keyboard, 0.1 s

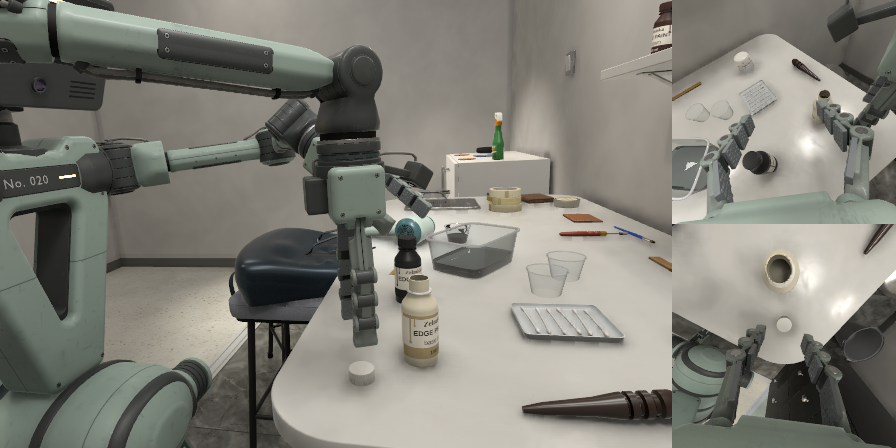R 12 190 416, 0 100 0, 17 0 -99, 55. L 86 110 550, 65 57 -50, -62 2 -78, 92. Camera 267, -1 21 98, 100 6 0

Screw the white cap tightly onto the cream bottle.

R> f10 x5
